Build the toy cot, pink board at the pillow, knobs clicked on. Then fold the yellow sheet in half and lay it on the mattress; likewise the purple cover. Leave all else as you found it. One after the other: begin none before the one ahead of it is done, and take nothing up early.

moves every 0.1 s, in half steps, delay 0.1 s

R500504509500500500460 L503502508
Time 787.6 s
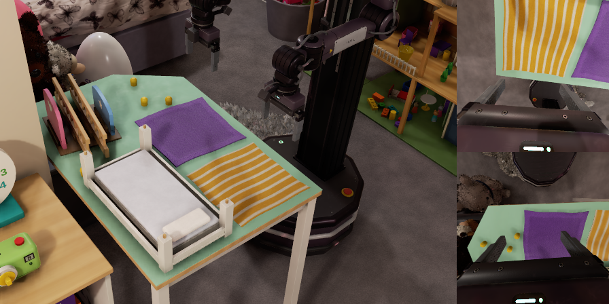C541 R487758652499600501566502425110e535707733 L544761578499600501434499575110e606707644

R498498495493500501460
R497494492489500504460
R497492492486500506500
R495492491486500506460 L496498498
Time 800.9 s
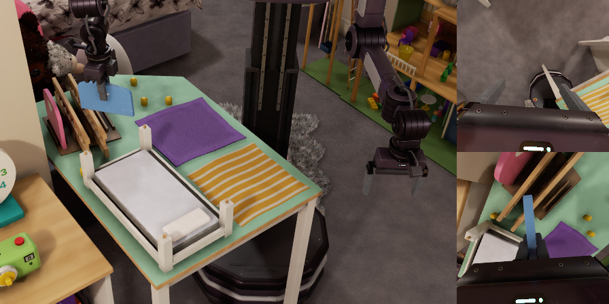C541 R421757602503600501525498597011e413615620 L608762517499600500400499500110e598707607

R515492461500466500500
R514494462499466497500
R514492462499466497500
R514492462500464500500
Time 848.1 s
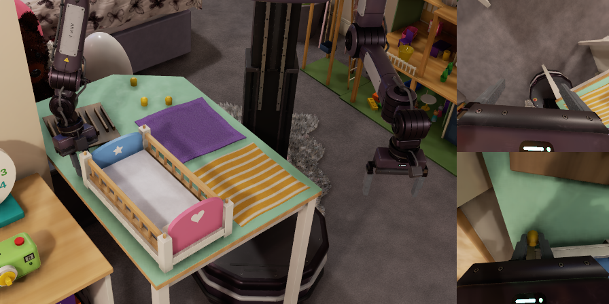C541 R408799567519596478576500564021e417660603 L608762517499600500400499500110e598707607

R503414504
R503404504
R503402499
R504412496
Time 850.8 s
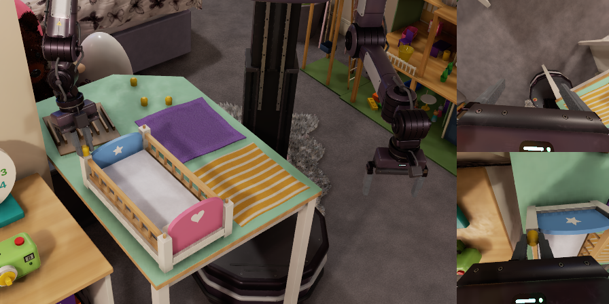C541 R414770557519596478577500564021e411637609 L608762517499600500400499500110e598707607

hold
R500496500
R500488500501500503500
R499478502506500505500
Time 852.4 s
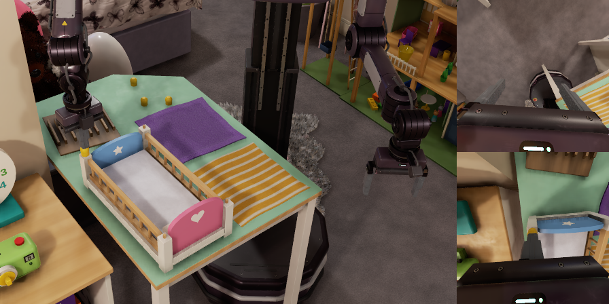C541 R413765557500600500577500564000e411639607 L608762517499600500400499500110e598707607

R501534503
R501538503
hold
R503540504
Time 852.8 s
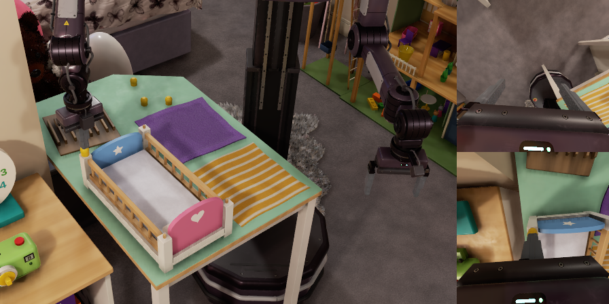C541 R413765557499600499577501564000e411640606 L609762517499600500400499500110e598706607

hold
hold
R503520504
R503500508501498498540
R504482520501498498500
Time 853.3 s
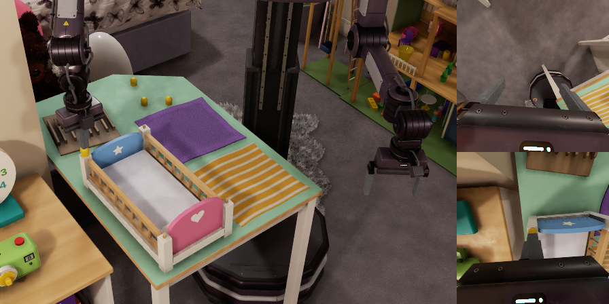C541 R413765557499600499577501564000e411640606 L609762517499600500400499500110e598707607

R506468534
R510472547500498500500
R512490553500496500500
R510508565500494500500
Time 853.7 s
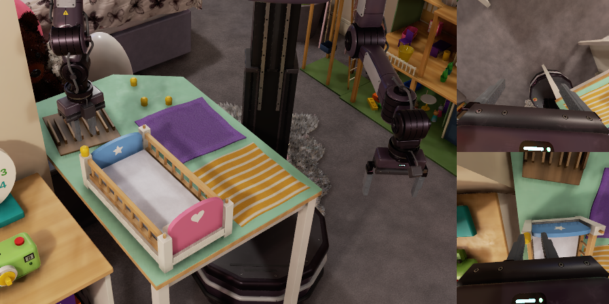C541 R413761563500600500576500565032e411633610 L608762517499600500400499500110e598707607

R509518580500494500500
R510520594498494499500
R513520600498494499500e502480519
R514520603500492500500
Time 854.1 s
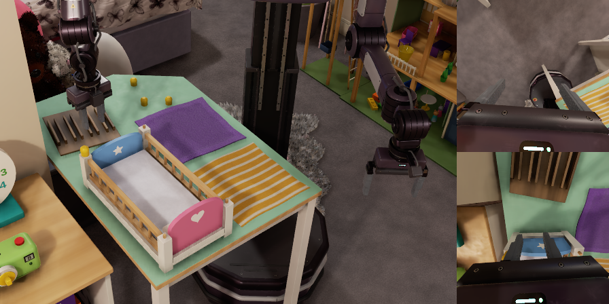C541 R416765583500600500573500569040e411627614 L608762517499600500400499500110e598707607

R514520603500492500500
R513522605500494500500
R514522603499494502500
R513522600499492502500
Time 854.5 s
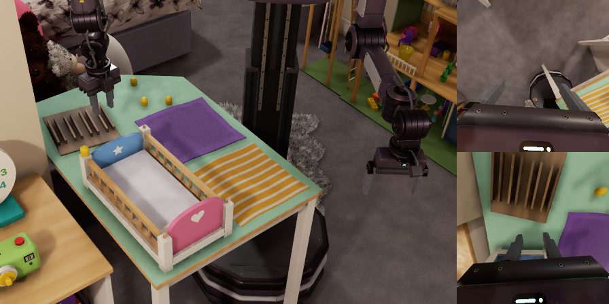C541 R418770606500600500569500572040e411625616 L608762517499600500400499500110e598707607

R512522602500492500500
R514522603500494500500
R514522603500494500500
R514522603500492500500
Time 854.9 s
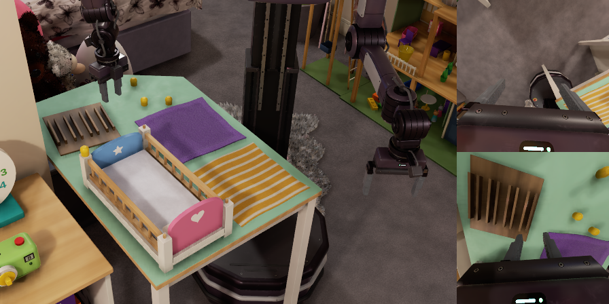C541 R421775625500600500565500576040e411631614 L608762517499600500400499500110e598707607

R514522603500492500500
R513522600500494500500
R513522600500494500500
R512522602499492502500
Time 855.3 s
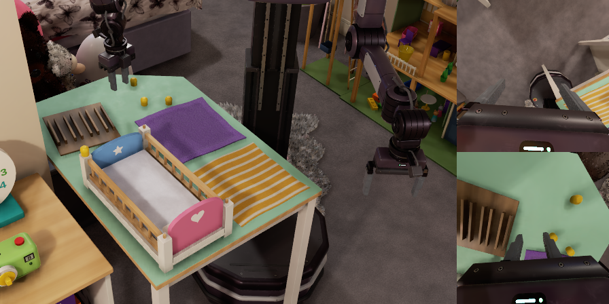C541 R423780651500600500561500580040e412644614 L608762517499600500400499500110e598707607

R514522603499492502500
R514522598500494500500
R512520588500496500500
R509514571500496500500
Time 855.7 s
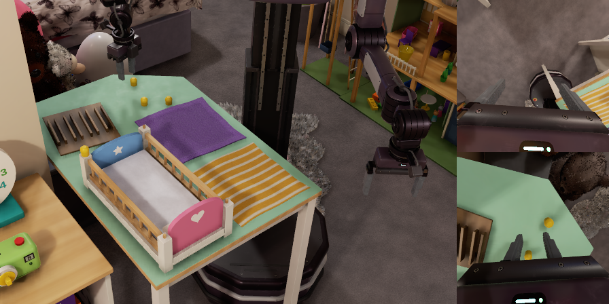C541 R426785672500600500556500583040e416660621 L608762517499600500400499500110e598707607

R508510551500496500500
R506506525
hold
R500498500
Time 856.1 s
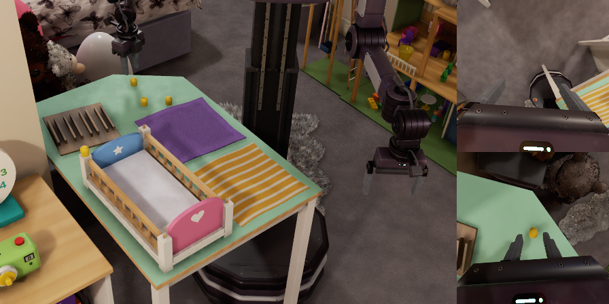C541 R427787681501600500554500584040e421667627 L608761517499600500400499500110e598707607

hold
hold
hold
R507512499
R513526497499500502500
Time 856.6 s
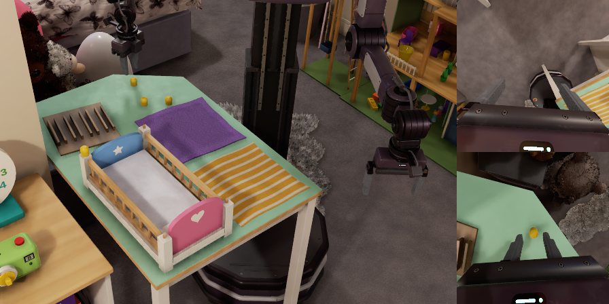C541 R427787681500600500554500584040e421667627 L608762517499600500400499500110e598707607

R513542495
R510550498
R506544501
R504530502
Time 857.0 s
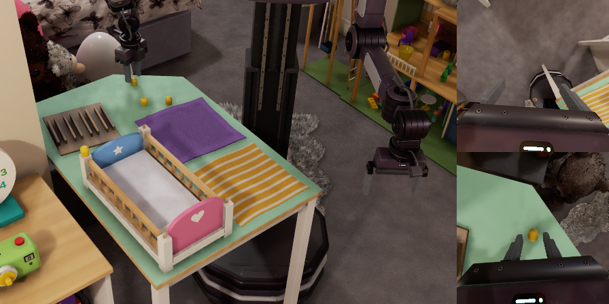C541 R429796680500600499554501584040e425673629 L608762517499600500400499500110e598707607

R502514501
R502504501
hold
R502498501500500500460
hold
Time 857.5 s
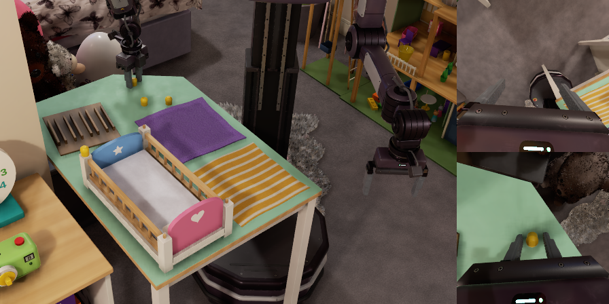C541 R429800680500600500554500584040e427675630 L608762517499600500400499500110e598707607

R499500502
hold
hold
hold
hold
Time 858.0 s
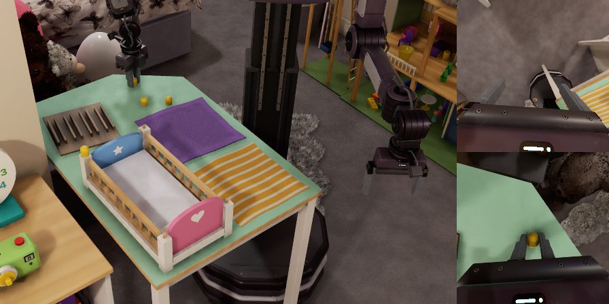C541 R429800680500600500554500584024e427675630 L608762517499600500400499500110e598707607

R502498501
hold
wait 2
R503480495
R506462483e476472472
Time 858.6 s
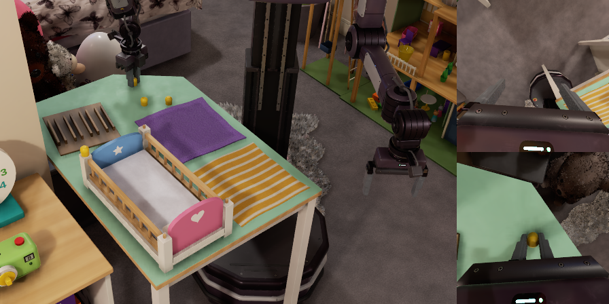C541 R429800680500600500554500584021e427675630 L608762517499600500400499500110e598707607

R511458454e466460456
R517462424500500500500
R521464408
R524464402
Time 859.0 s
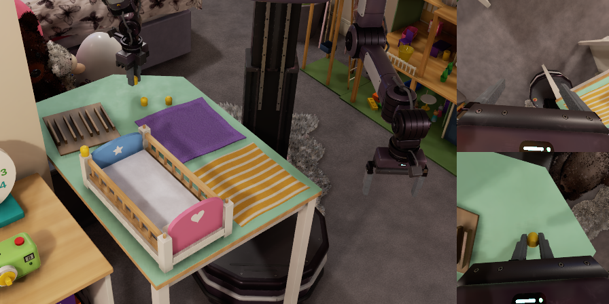C541 R432791668499600500554500584021e420666622 L608762517499600500400499500110e598707607

R524466402
R524468402
R524468401
R524468402
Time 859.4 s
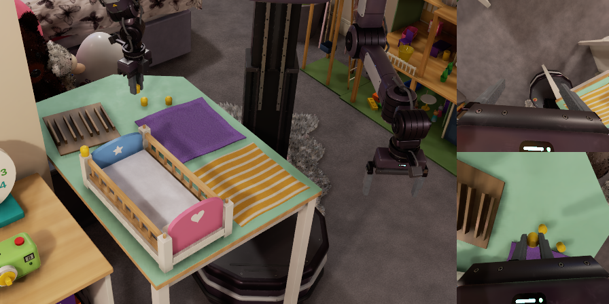C541 R437783645500600500554500584021e413651615 L608762517499600500400499500110e598707607

R522468401
R522468401
R522468401
R522468401
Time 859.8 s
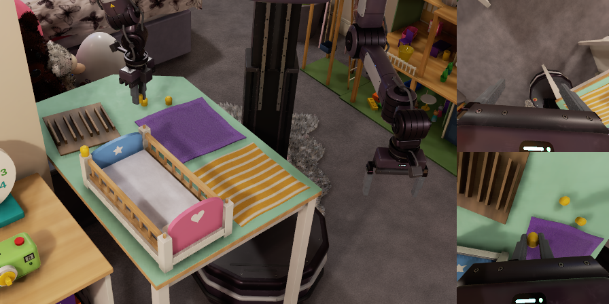C541 R442776623500600500554500584021e411639613 L608762517499600500400499500110e598707607

R524466402
R524468402
R522470406
R520472414
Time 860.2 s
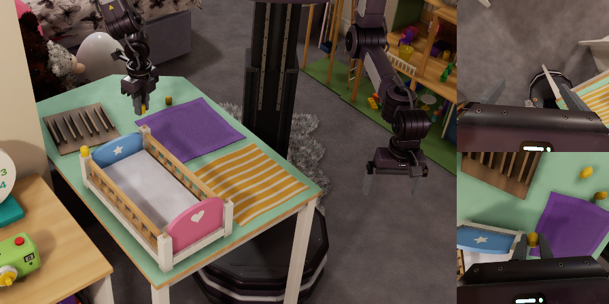C541 R446769601500600500554500584021e411633613 L608762517499600500400499500110e598707607

R517482435
R512492457
R506498478
hold
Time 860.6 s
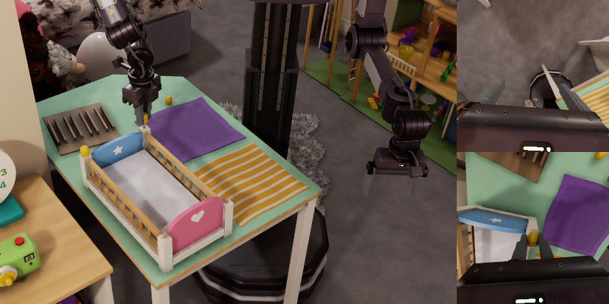C541 R449766587500600500554500584021e411634611 L608762517499600500400499500110e598707607

hold
hold
hold
R501504503
R501512503
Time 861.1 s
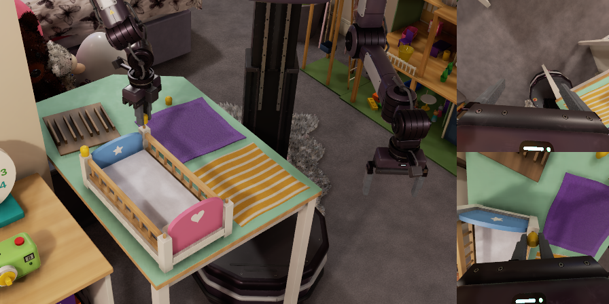C541 R449766587500600500554500584021e411635611 L608762517499600500400499500110e598707607

R501514503
R501510503
R502510501
R502512501
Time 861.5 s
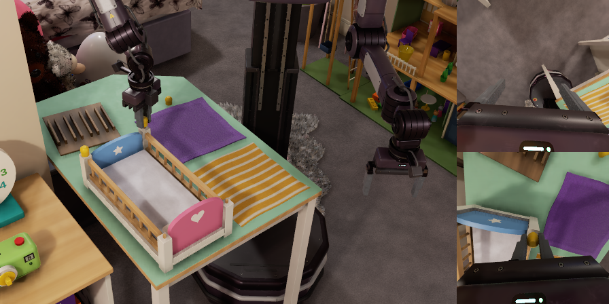C541 R449769587500600500554500584021e411637610 L608762517499600500400499500110e598707607

hold
R501500503
hold
hold
R501498503500500500510
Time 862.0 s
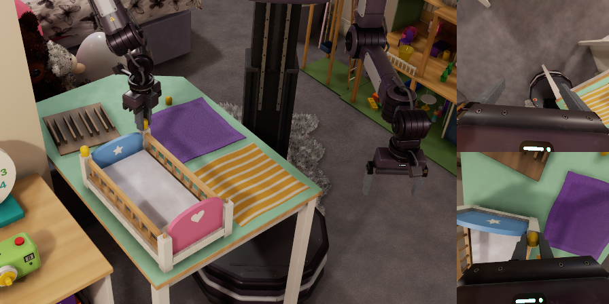C541 R449771587500600500554500584021e411638610 L608762517499600500400499500110e598707607

R502498501500500500509
hold
hold
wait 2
R503494504
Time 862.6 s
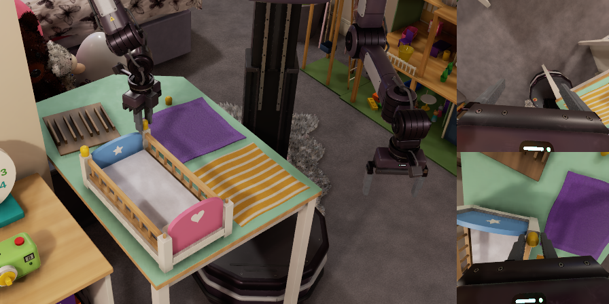C541 R449771587500600500554500584030e411638610 L608762517499600500400499500110e598707607

R503484504
R501472503
R502466501
R502472501500500500470
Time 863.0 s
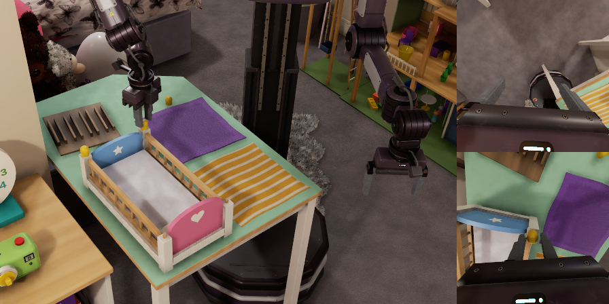C541 R449766587500600500554500584030e411636611 L608762517499600500400499500110e598707607

R502484501
R501492503
hold
R502500501
